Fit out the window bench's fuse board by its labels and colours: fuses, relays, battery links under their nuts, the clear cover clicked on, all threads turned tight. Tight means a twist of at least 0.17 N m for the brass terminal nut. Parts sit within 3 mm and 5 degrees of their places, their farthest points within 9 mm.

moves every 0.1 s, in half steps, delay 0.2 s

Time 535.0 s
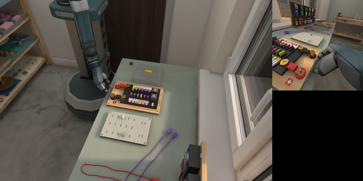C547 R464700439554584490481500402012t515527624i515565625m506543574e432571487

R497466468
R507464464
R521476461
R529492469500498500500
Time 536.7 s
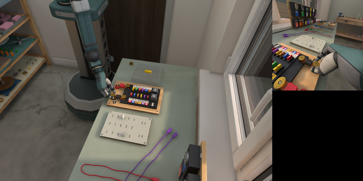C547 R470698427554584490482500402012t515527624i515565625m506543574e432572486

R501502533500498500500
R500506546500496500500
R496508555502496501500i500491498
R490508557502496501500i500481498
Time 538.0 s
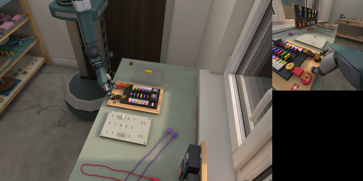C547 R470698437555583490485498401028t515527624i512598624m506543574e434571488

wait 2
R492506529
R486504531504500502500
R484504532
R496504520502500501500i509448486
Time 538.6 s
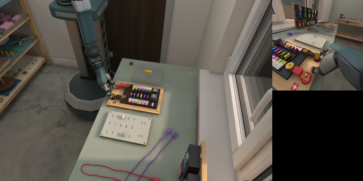C547 R468699438554584491485499401027t515527624i511595624m506543574e434571488

R498502504i498510505
R496500498i495526512
Ri496526510
R500500500i498515504
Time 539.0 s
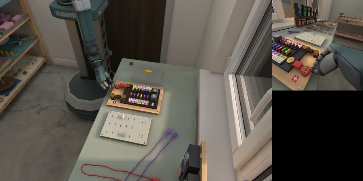C547 R467699442554584492484500401002t515527624i518545618m506543574e434570488

R498500499
R495502498500502500500
R491502496
R490502498500502500500
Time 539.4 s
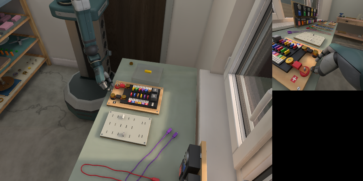C547 R466699441554584491484500401012t515528624i515566625m506543574e433570488

R491500500500502500500
R491500492500502500500
R491500481500504500500
R492498474500504500500
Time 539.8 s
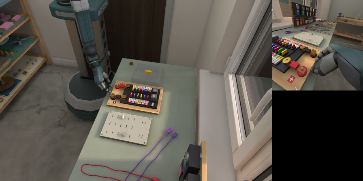C547 R464700441554584490483500402012t515527624i515566625m506543574e432570487

R492492474500504500500
R494476469500504500500
R497460466500504500500
R495454472
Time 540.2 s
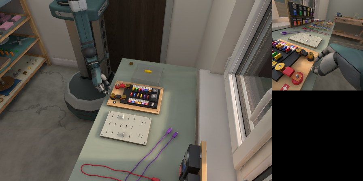C547 R463698436553584489480500402012t515527624i515566625m506543574e430570487

R492454479500502500500
R490464487500504500500
R490476493
hold
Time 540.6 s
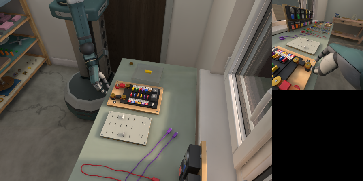C547 R462689430553584488477500403012t515527624i515566625m506543574e427563489

hold
R500500500
hold
R499500502t500495500i500505500
R503500512500498500500
R509498528499494502500
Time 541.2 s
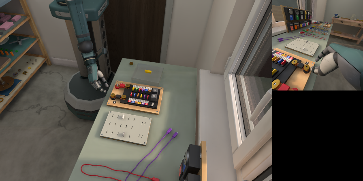C547 R461687429553584487477500403012t515527624i515566625m506543574e426561490

R519498556501490503500
R526498579500484504500
R532496592502480505500
R535496599502480505500
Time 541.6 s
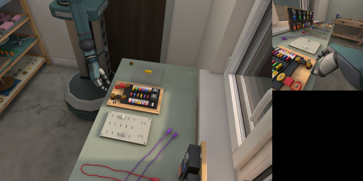C547 R462687436553584490481500402019t515523624i516571625m506543574e428559491

R537496599500478504500
R536498601499476506500
R538496602501474507500
R538496602502474505500
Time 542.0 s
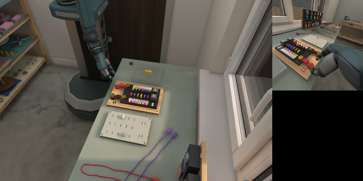C547 R469686456550587497496500400019t515523624i515571625m506543574e434555497

R538496602500472504500
R538496602499470506500
R538496597500470504500
R533498589498474504500
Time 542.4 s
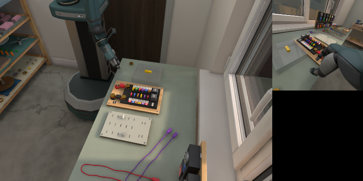C547 R476685478545589507515500401019t515523624i516571625m506543574e442552505

R525500568499480502500
R518498543501486503500
R510498522
hold
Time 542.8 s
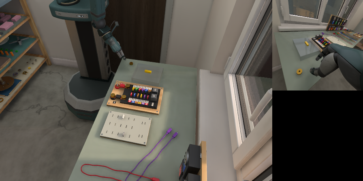C547 R482685496540590514533499406019t515523624i516571625m506543574e449551514

hold
R502500501
hold
hold
R507510503498498499500
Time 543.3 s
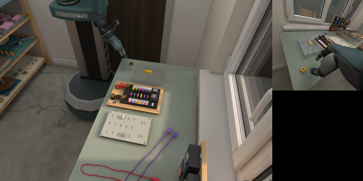C547 R484685499539591516536500407019t515523624i516571625m506543574e450550515

R516524507498496499500
R529548513500492500500
R539564519500490500500
R534568517500492500500
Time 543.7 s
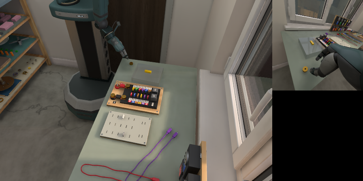C547 R486688500539591516538500408019t515523624i515571625m506543574e452553515

R523560512500494500500
R510544507
R502528501
R500512500
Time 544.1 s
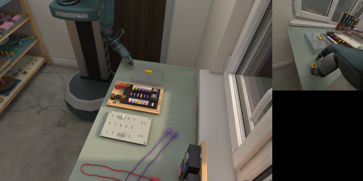C547 R492702503538591518544500410019t515523624i516571625m506543574e461567514

R498504499
hold
hold
Rt500504500i500496500
hold
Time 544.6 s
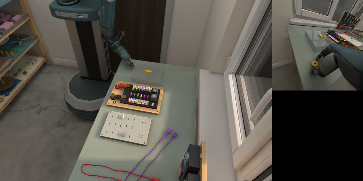C547 R492705503538591518544500410019t515523624i516571625m506543574e463571513

Rt500504500
Rt500503500i500496500
Rt500503500i500496500
Rt500503500i500496500
Rt500503500i500496500
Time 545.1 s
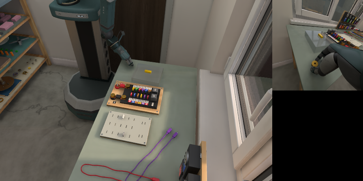C547 R492705503538591518544500410012t516527624i516566625m506543574e463571513

Rt500503500i500496500
Rt500501500i500499500
Rt500504499i500495499m500500499
R499500502t500509498i501492497m500500497
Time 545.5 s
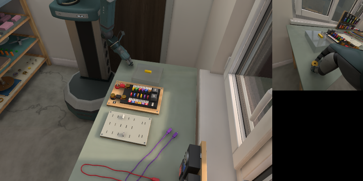C547 R492705503538591518544500410009t516529624i516563626m506543574e463571513

Rt500509497i501491497
Rt501511497i502490497m500500497
Rm500500497
Rm500500497
Ri501490497m500500497
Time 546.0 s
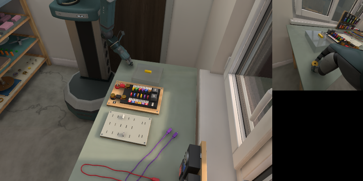C547 R492705503538591518544500410007t515530624i516562625m506543571e463571513

hold
R500498500m500500497
R500490500
R500478500m500500497
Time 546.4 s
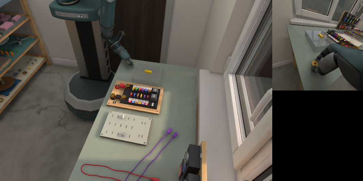C547 R492705503538591518544500410007t515530624i516562625m506543568e463571513

R500454500
R499434493500502500500
R487438464500510500500m500501498
R475454432500518500500
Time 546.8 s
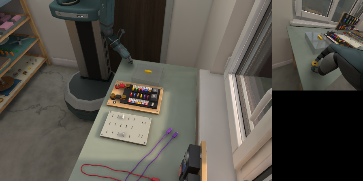C547 R492699503538591518544500410007t515530624i516562625m507543565e461565515

R469476412500522500500
R466492404500524500500
R464498399500524500500
R463500396500524500500
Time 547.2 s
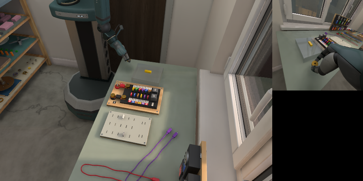C547 R488689490540591514533500406008t515530624i516562625m507544563e452555512

R463500396500522500500
R462500398499520502500
R462500403497518501500
R464500412498518499500
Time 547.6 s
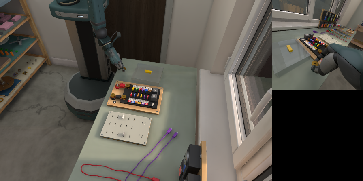C547 R481689469542590507516500401008t515530624i516562625m507544563e443556503

R472498433500514500500
R480498456500508500500
R488500477
hold
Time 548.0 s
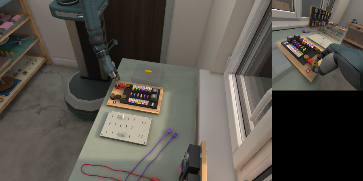C547 R475689451543590502504500400008t515530624i516562625m507544563e436558497

hold
hold
R498498499500500500500
R500500500
R500510500
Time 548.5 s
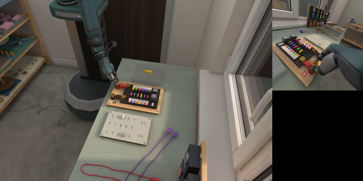C547 R473689448542591501503500400008t515530624i516562625m507544563e435558496

R500522500
R501524498
R501518498
R500510500
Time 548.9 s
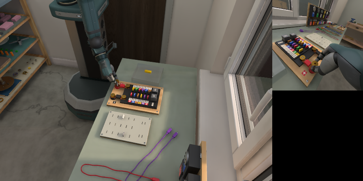C547 R473692448542591501503500400008t515530624i516562625m507544563e436560495

hold
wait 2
R500502500
R500506500
R500508500
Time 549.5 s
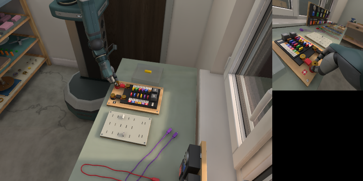C547 R474694448542591501503500400008t515530624i516562625m507544563e437563494

R499508502
R499508502
R500510500
hold
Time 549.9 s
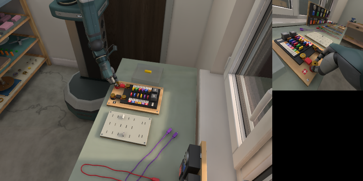C547 R474696448542591501503500400008t515530624i516562625m507544563e437564493

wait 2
Rt502508498i501493498
Rt500503499i500498499
Rt500499500i500501500
Rt500498500i500502500
Rt500498500
hold
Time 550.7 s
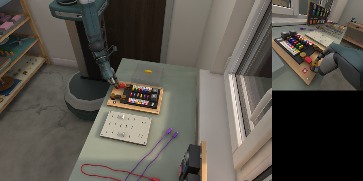C547 R474697448542591501503500400009t515529624i515563625m507544563e437565493

hold
R500500500500494504500i500501500m500500501
R503500499500490511500m500499506
R503500499500488511500i500501500m500499507
R504500500498488510500i500501500m500499507
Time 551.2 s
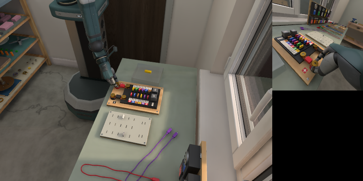C547 R474697448540592502505500400012t515528624i516565625m507544563e437565493

R519500497499490506500m500500505
R532500497501492503500m500500502
R524500510500494500500m500500502
R500500526
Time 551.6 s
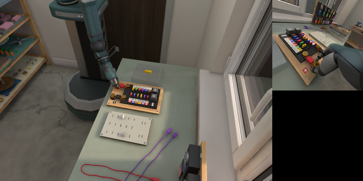C547 R476698448534594505513500401012t515527624i516566625m507543571e438564493

R461500529500504500500i500498500
R436502522500510500500i500493499
R454500486500510500500i501491499
R490500454502506501500i501488498
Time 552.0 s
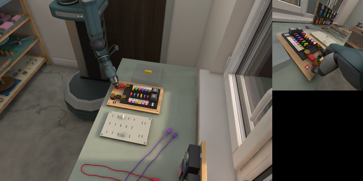C547 R473697451534594504513499401016t515528624i515575627m507543573e438564494

R537500451502498501500i500496499m500501501
R563500475500492500500i500501500
R547498516498490499500
R511500544498494499500t508511500
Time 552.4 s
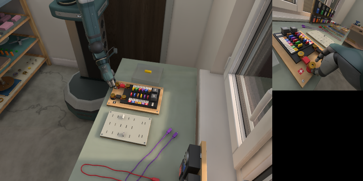C547 R474698445534594505511501401018t508520624i515564625m507543573e436565492

R460500546500502500500
R431500527500510500500t501502500
R454502486500510500500t499500500i500492499
R491502455500506500500i500489498
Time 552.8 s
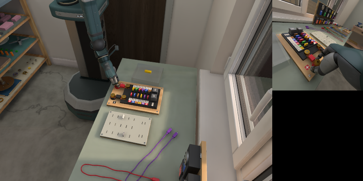C547 R473697451534594504513499401016t516528624i515574626m507544574e438564494

R537500451500498500500i500496499
R563498475500492500500i500501500
R547498516500490500500t505503500
R511500544498494499500t510512499
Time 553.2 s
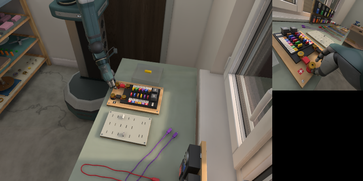C547 R474698445534594504511500401019t507520625i515564625m507544574e436565492

R460500546500502500500
R433500528500510500500t501502500
R454500486500510500500t499499500i501493499
R490502454500508500500i501489498
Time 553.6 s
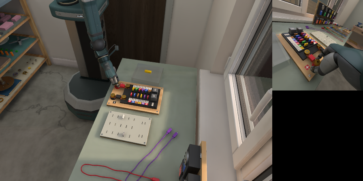C547 R473697451534594504513500401016t516528624i515574626m507544574e438564494

R537500451500498500500i500496500
R565500476500490500500i500500501
R547496516500490500500i500501500
R511500544498494499500t509512500i500501500
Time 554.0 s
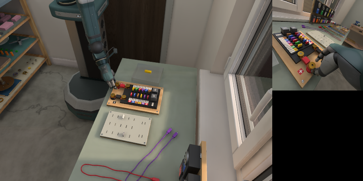C547 R474698445534594504511500401019t508520624i515565625m507544574e436565492

R460500546500502500500
R433500528500510500500t500502500
R454500486500510500500i501493499
R491502455500506500500t499499500i501489498
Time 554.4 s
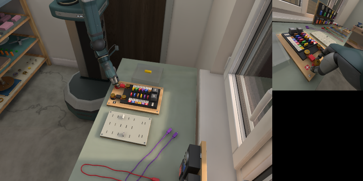C547 R473697451534594504513500401016t516528625i515574627m507544574e438564494

R537500451500498500500i500496499
R563500475500492500500i499500500
R547498516500490500500
R511500544498494499500t509512499i500501500m499500501
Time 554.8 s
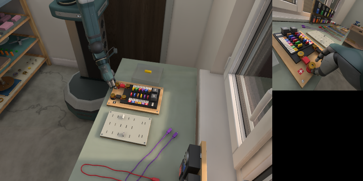C547 R474698445534594504511500401019t508520625i515565625m507544574e436565492

R460500546500502500500i500501500
R433500528500510500500t501502500
R454500486500510500500t499499500i501493499
R491502455500506500500i501489498
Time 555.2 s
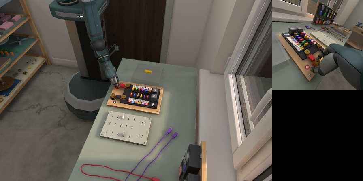C547 R473697451534594504513500401016t516528624i515574626m506544575e438564494

R537500451500498500500i500496500
R564500473500492500500i499500500
R548496515500490500500t504504500
R511500544498494499500t508512499i500501500
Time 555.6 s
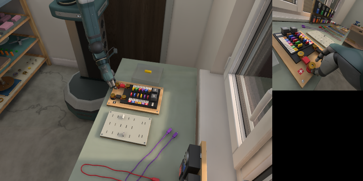C547 R474698444534594504511500401020t508519625i515565625m506544575e436565492

R459500548500502500500t503508499
R433500528500510500500t501502500
R454500486500510500500i501493499
R491502455500506500500t499499500i500490498
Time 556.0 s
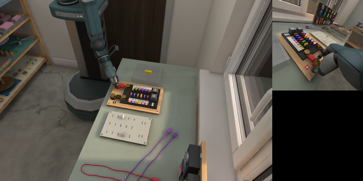C547 R473697451534594504513500401016t516528624i515574627m506544575e438564494

R537500451500498500500i500496499
R564500473500492500500i499500500
R548498515500490500500t505503500i500501501
R511500544498494499500t510512500
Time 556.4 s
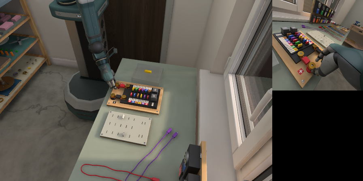C547 R474698444534594504511500401019t507520624i515565625m506544575e436565492

R460500546500502500500
R433498528500510500500t501502500i500497499
R454500486500510500500t499500500i501493499
R491502455500506500500t499499500i501490498
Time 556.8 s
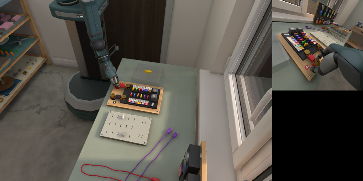C547 R473697451534594504513500401016t516528625i515574627m506544575e438564494

R537500451500498500500i500496499
R564500473500492500500i499500500
R543498506500492500500
R507500523t509512499i500501500
